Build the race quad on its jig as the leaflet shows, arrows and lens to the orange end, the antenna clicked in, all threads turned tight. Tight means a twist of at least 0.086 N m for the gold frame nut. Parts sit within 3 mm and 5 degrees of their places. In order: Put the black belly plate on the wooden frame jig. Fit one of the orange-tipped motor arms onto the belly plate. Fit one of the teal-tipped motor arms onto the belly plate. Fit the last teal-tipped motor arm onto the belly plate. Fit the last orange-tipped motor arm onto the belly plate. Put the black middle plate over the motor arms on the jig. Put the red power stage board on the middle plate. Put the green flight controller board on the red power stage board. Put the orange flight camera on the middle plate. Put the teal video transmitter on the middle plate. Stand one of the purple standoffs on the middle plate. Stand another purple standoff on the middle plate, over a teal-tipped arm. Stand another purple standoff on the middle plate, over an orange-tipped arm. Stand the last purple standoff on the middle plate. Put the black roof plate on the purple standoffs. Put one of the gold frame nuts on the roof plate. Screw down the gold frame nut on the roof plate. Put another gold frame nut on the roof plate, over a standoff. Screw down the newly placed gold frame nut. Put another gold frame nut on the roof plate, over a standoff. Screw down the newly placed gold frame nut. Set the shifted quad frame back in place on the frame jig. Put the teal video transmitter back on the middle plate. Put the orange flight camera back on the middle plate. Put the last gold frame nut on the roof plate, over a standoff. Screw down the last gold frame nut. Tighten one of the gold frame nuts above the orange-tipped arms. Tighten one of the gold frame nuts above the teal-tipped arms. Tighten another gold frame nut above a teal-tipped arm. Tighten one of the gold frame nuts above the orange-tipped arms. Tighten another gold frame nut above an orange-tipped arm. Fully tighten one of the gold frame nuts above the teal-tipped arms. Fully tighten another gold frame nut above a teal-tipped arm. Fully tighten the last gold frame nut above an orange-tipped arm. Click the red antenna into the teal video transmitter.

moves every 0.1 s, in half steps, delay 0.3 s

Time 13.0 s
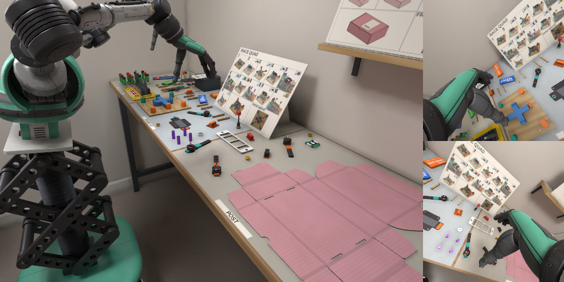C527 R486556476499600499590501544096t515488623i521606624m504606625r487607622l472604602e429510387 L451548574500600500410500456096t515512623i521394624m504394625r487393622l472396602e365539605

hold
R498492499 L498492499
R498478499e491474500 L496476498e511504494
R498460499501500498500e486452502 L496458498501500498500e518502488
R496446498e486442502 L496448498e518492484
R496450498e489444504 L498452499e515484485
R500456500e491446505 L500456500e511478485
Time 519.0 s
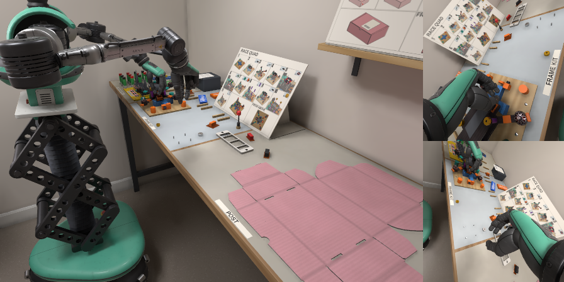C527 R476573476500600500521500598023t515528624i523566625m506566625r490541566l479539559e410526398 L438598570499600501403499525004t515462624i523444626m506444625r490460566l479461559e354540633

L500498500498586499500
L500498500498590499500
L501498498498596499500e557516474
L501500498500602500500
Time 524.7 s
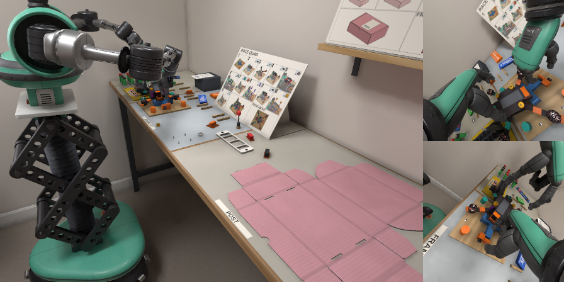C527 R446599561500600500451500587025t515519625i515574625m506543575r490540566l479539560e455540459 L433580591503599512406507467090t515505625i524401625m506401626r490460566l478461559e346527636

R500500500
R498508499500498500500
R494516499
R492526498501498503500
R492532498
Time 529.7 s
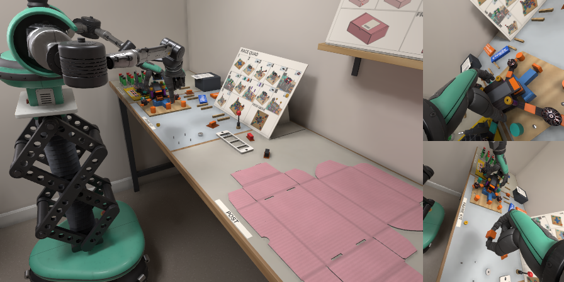C527 R463584509500600500486500599013t515528624i515566625m507545564r490542557l479541552e431530411 L433599591503599511406506468090t515505625i524401625m506401626r490460566l478461559e347534635

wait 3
Lt500497500i500506500m500504500
hold
Li500505500m500504500
Lt500498500i500505500m500504500
Lt500497500i500505500m500505500
Li500505500m500505500
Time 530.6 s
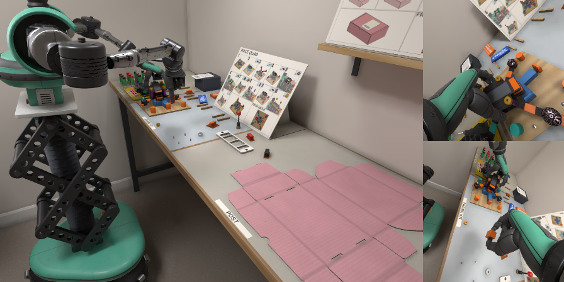C527 R463584509500600500486500599013t515528624i515566625m507545564r490542557l479541552e431530411 L433599591503599511406506468082t515503625i523407625m506404626r490460566l478461559e347534635

Lt500498500i500505500m500505500
Lt500503500i500505500m500505500
Li501500500m500505500
Li500499500m500505500
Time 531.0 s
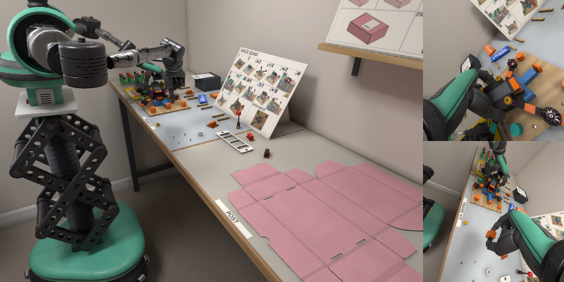C527 R463584509500600500486500599013t515528624i515566625m507545564r490542557l479541552e431530411 L433599591503599511406506468074t515500625i523412625m506410626r490460566l478461559e347534635

L498498499t500502500m500505500
Lm500505500
Lt501493501i500505500m500503499r500500499
Lt501483501i500509500m500506498r500500497l501500498
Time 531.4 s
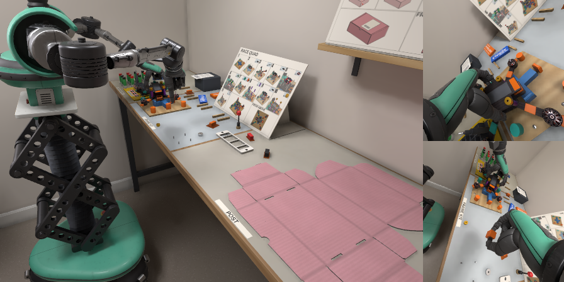C527 R463584509500600500486500599013t515528624i515566625m507545564r490542557l479541552e431530411 L433599591503599511406506468074t515503625i524413625m506416626r490460566l478461559e347534635

Lt501475501i499512500m500509498
Lt500479501m500510498r500500497l501499497
Lt500479500i499513499m500511498r500500497
Rr500501500 Lt501482499r500500497l500500498
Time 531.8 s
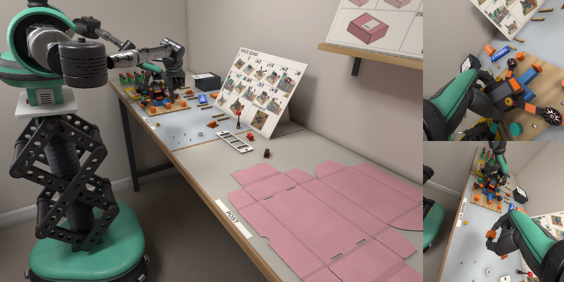C527 R463584509500600500486500599013t515528624i515566625m507545564r490542557l479541552e431530411 L433599591503599511406506468067t515500625i524416625m506419625r490460564l479461558e347534635

Lt501481498r500500497l500500498
Lt501480498m499505499r500500497l500500498
Ll500499498
Lt502479499r500499497l500499498
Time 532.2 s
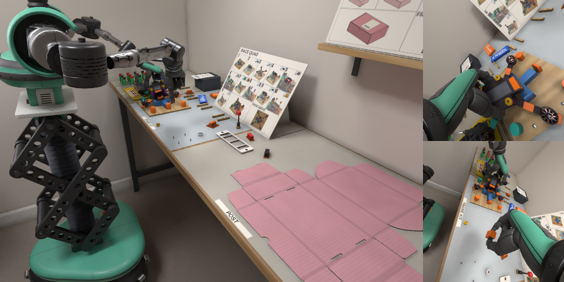C527 R463584509500600500486500599010t515529624i516565625m507545564r490542557l479541552e431530411 L433599591503599511406506468057t515495626i524420625m507425624r490460561l479460555e347534635

hold
hold
Lm500505499r499499499l500499499
L500494500
hold
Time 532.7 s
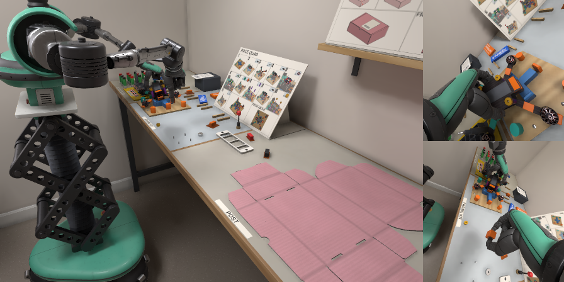C527 R463584509500600500486500599013t515528624i515566625m507545564r490543557l479541552e431530411 L433599591503599511406506468059t515496625i524419625m506425624r490459557l479459552e347534635

Lt501479499r500498499l500500499
hold
hold
L498494499t502478499
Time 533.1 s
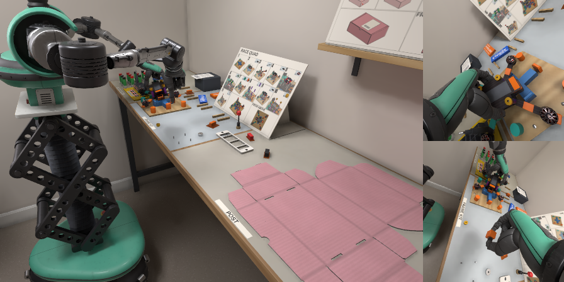C527 R463584509500600500486500599013t515528624i515566625m507545564r490543557l479541552e431530411 L433599591503599511406506468060t515496625i524418625m506425624r490458556l478458552e347534635

L498488499
L502486501495498504500
L505486503491496509500
L506486501487496511500
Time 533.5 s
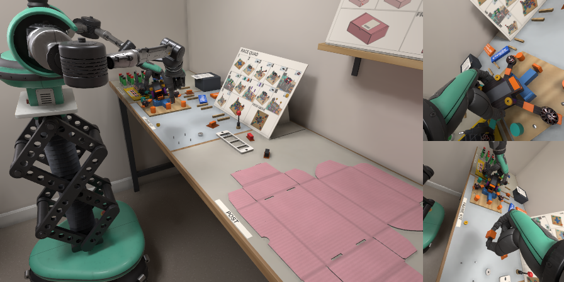C527 R463584509500600500486500599013t515528624i515566625m507545564r490543557l479541552e431530411 L433599591503599511406506468060t515496625i524419625m506425624r490457556l478458551e347534635

L506486501486496513500
L507488504486494513500e510488498
L505492503487496511500e507488499
L505492503488496510500e504492500
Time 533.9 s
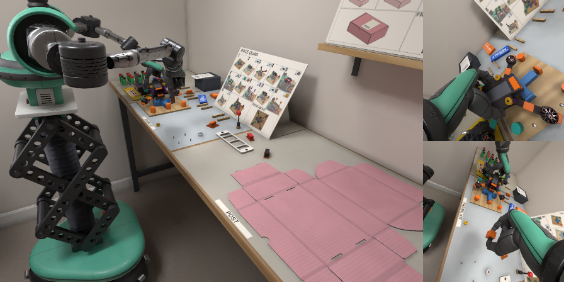C527 R463584509500600500486500599013t515528624i515566625m507545564r490543557l479541552e431530411 L434597592497600505406499466060t515496625i524418625m506425624r490457556l478458551e347533635

L504492502491496509500e504494500
L502494501
hold
hold
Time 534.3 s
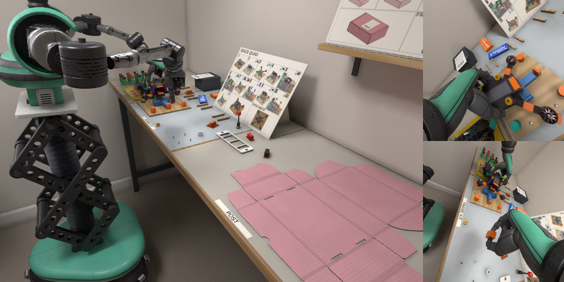C527 R463585509500600500486500599013t515528624i515566625m507545564r490543557l479541552e431530411 L435595592489599495408488463060t515496625i524418625m506425624r490457556l478458551e349531635

hold
hold
L500500500
hold
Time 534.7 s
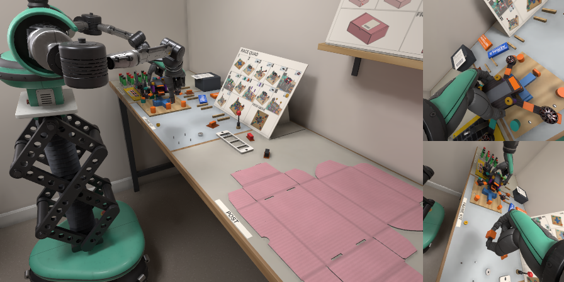C527 R463584509500600500486500599013t515528624i515566625m507545564r490543557l479541552e431530411 L435595592486599493409485462060t515496625i524418625m506425624r490457556l478458551e349530635

hold
hold
hold
L502498492500498500500
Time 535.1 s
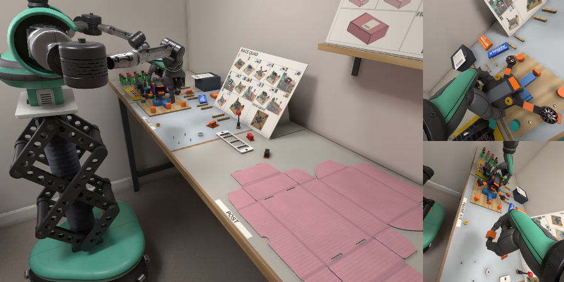C527 R463584509500600500486500599013t515528624i515566625m507545564r490543557l479541552e431530411 L435595592486599493409485462060t515496625i524418625m506425624r490457556l478458551e350531635

L506498485500494500500
L511498474497490501500
L515498467497486501500
L516500465500486500500t500478499
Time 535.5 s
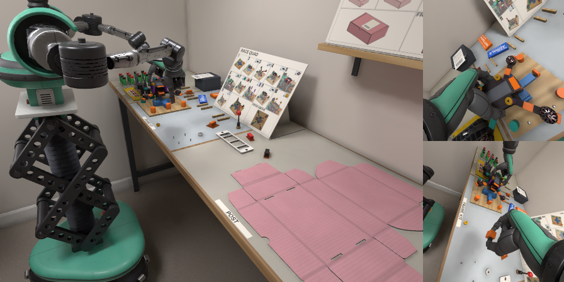C527 R463584509500600500486500599013t515528624i515566625m507545564r490543557l479541552e431530411 L435595591486599493409485461060t515496625i524418625m506425624r490457556l478458551e350531635

L516502465500486500500
L512504473500490500500
L510506481500494500500
L506510489
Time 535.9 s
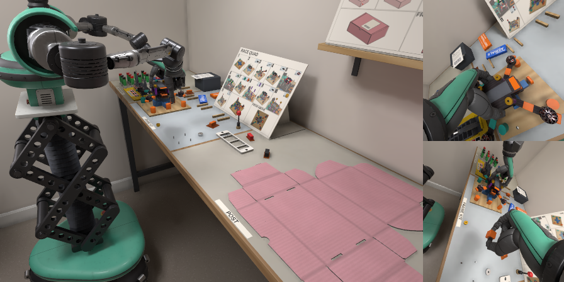C527 R463585509500600500486500599013t515528624i515566625m507545564r490543557l479541552e431530411 L439596584487599491413484453060t515496625i524418625m506425624r490457556l478458551e357532632

L502510492t503478499
hold
L501498498
hold
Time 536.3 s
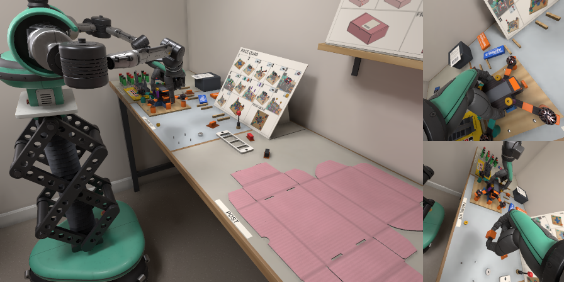C527 R463585509500600500486500599013t515528624i515566625m507545564r490543557l479541552e431530411 L441598581487599490415484449059t514496625i524418625m506425624r490457556l478458551e363533630

hold
hold
L500502500498498499500
L500506500497496496500
L498508499
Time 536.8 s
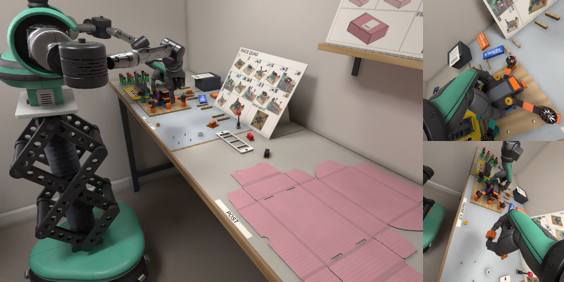C527 R463584509500600500486500599013t515528624i515566625m507545564r490543557l479541552e431530411 L441599580487599490415484449060t515496625i524418625m506425624r490457556l478458551e363534630

L498508499
L500508500e503498499
L500506500e503496499
L500502500
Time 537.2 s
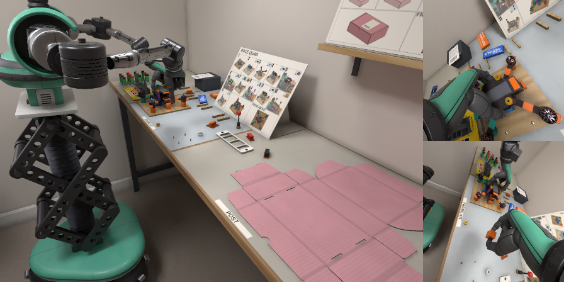C527 R463585509500600500486500599013t515528624i515566625m507545564r490543557l479541552e431530411 L441600580489599489416485448060t515496625i524418625m506425624r490457556l478458551e363535630

hold
hold
hold
L498500499t501489501i499506500m500503500
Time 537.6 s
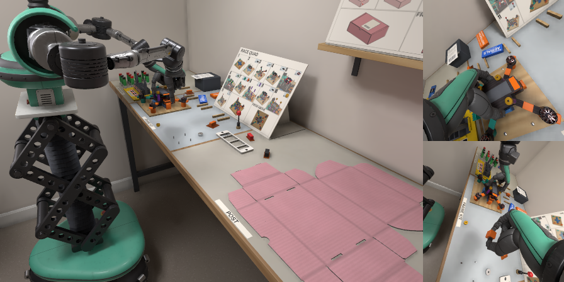C527 R463584509500600500486500599013t515528624i515566625m507545564r490543557l479541552e431531411 L441602580489599489416485448060t515496625i524418625m506425624r490457556l478458551e363535630

Lt500499500i500501500m500501500
Lt500501500i500499500m500499500
Lt500501500i500499500m500498500
Lt500501500i500498500m500498500
L500498500t500502500i500498500m500497500
Lt500508500i500488500m500487501r500502504l500501503
Lt500512498i500482500m500478501r500501503
Li500488500m500479500r500502507l501502506
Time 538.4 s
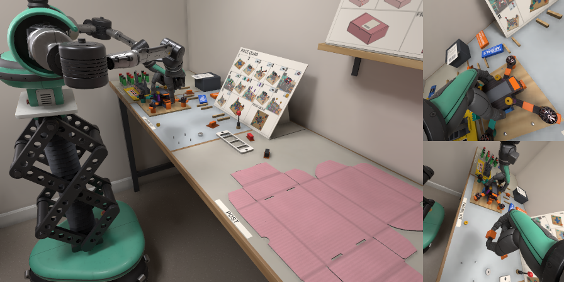C527 R463585509500600500486500599013t515528624i515566625m507545564r490543557l479541552e431531411 L441602580489599489416485448066t515499625i524415625m506422624r490457556l478458551e363535630

Lt500505499i500494500m500488500r500501504l501501503
Lt500501500r500500504l500500503
Lt500499500r500500502l500500502
Lt500497501r500500502
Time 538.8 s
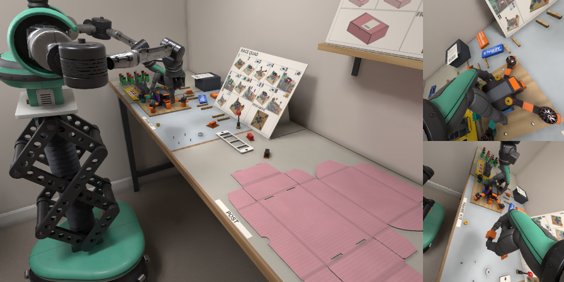C527 R463584509500600500486500599013t515528624i515566625m507545564r490543557l479541552e431531411 L441602580489599489416485448096t515510623i524399625m506400625r490459561l478460556e363535630

Lr500500502l501500502
Lr500500502
Lr500501501
hold
L500496500l500501500
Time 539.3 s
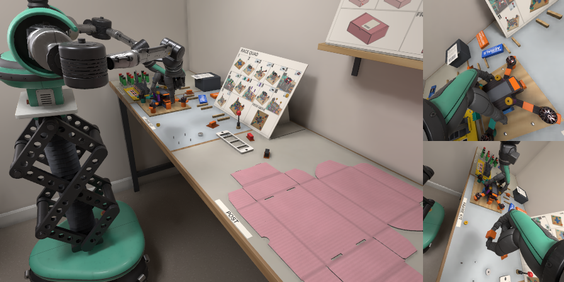C527 R463584509500600500486500599013t515528624i515566625m507545564r490543557l479541552e431531411 L441602580489599489416485448096t515509624i524397625m506397626r490459565l479460559e363535630

L500488500
L498480499
L498472499
L500460500
L500450500
L500452500
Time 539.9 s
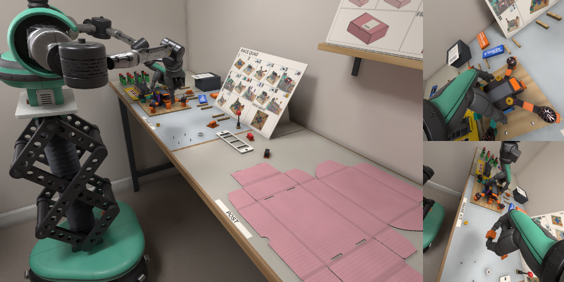C527 R463584509500600500486500599013t515528624i515566625m507545564r490543557l479541552e431531411 L441600580489599489416485448096t515509624i524397625m506397626r490460566l479461559e363534630

L500466500
L498480499
hold
hold
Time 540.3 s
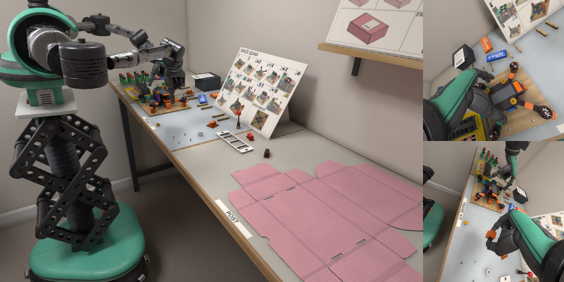C527 R463584509500600500486500599013t515528624i515566625m507545564r490543557l479541552e431531411 L441590580489599489416485448096t515509624i524397625m506397626r490460566l479461559e362531630

hold
Li499500500m500501500
Lt500501500i497499500m499514499
Rt502508498 Lt500502499i494498499m498543484
Lt500503499i493498499m500554461
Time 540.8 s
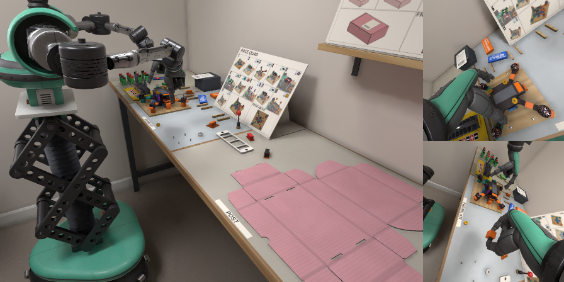C527 R463584509500600500486500599013t515528624i515566625m507545564r490543557l479541552e431531411 L441588580489599489416485448096t515509624i524397625m506398626r490460566l479461559e362530630

Lm501538454
Li497498499m502515468
hold
Lm500500496
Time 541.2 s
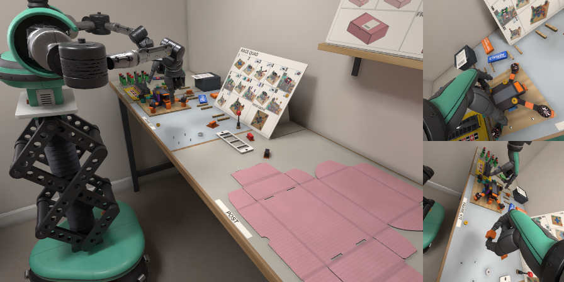C527 R463584509500600500486500599013t516528624i515566625m507545564r490543557l479541552e431531411 L441588580489599489416485448073t515511623i517396624m505450597r490460566l479461559e362530630

Lm500500498
L498500504t500490502i500505502
L496500507502500501500t500485502i500511502
L492500511504500500500t500486501i500511502e495490502
L484500517509502500500t500490500i500512500
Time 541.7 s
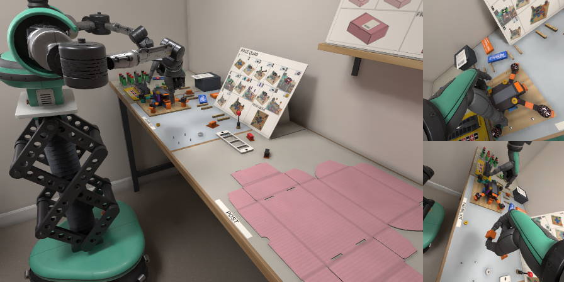C527 R463584509500600500486500599013t516528624i515566625m507545564r490543557l479541552e431531411 L441588580489599489416485448072t515512623i515394624m506456575r490460566l479461559e362530630

L477500526513504500500t500492499i500510499
Rt500508498 L470504536517504502500t500490499i500509499
L466504543520506501500t500489500i500511500
L460504549522506500500t500489500i500513500
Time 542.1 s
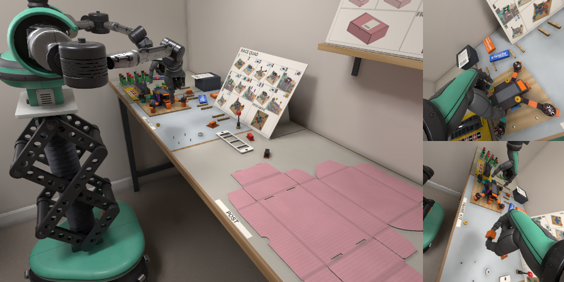C527 R463584509500600500486500599013t516528624i515566625m507545564r490543557l479541552e431530411 L439588582489599492416486448049t515496625i515408626m506457574r490460566l479461559e361528631

L460506549522506500500t500497500i500506500
L463510544521504500500t500502500
L470518536516504499500t500498500i500503500
L479524527511504501500
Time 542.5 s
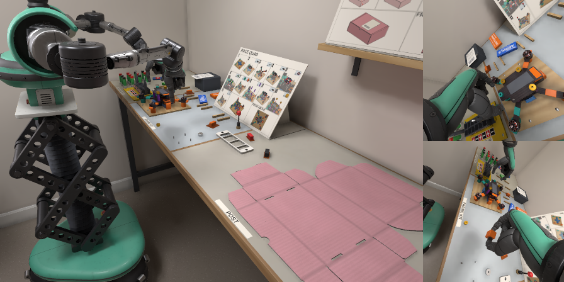C527 R463585509500600500486500599013t515528624i515566625m507545564r490543557l479541552e431530411 L432589592488599507414493450029t515483624i515423625m506457574r490460566l479461559e353528634

L485528519508502502500t500496500e490502502
L490530515t501492499i501508499m500500499r500500499
L493532512503500499500t500499500i500501500m500499500r500500501
L495534509i500498500r500500501
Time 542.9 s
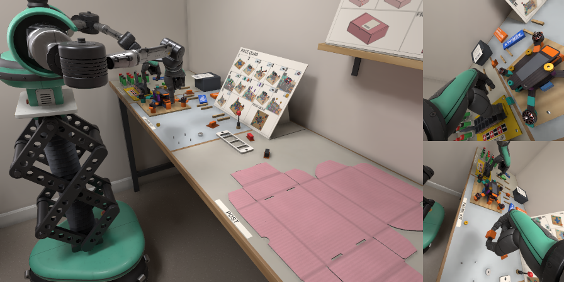C527 R463584509500600500486500599013t515528624i515566625m507545564r490543557l479541552e431530411 L425593600488598519412499452024t515481624i515427625m506457574r490460566l479461559e346529636

L494534506m500500501
L495532504
L498526504
L499518502
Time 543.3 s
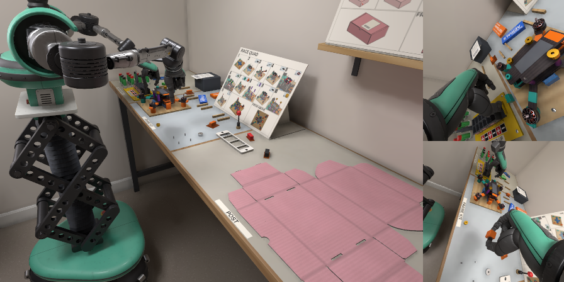C527 R463584509500600500486500599013t515528624i515566625m507545564r490543557l479541552e431530411 L424599603488597521412500453020t515478624i516429625m506456574r490460566l479461559e345531636

L499510502
hold
hold
hold
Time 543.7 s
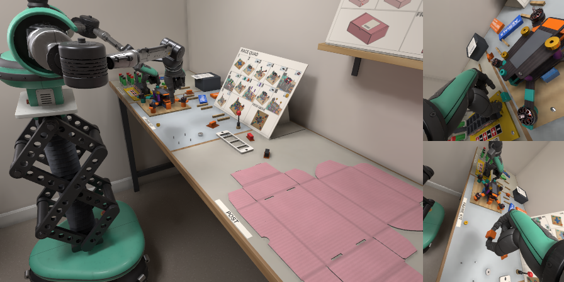C527 R463584509500600500486500599013t515528624i515566625m507545564r490543557l479541552e431530411 L423605604488597521412500453022t515479624i516427625m506456575r490460566l479461559e345533636

Rt499508498 L500506500
L498516499
L498524499
L497526501
L497524501
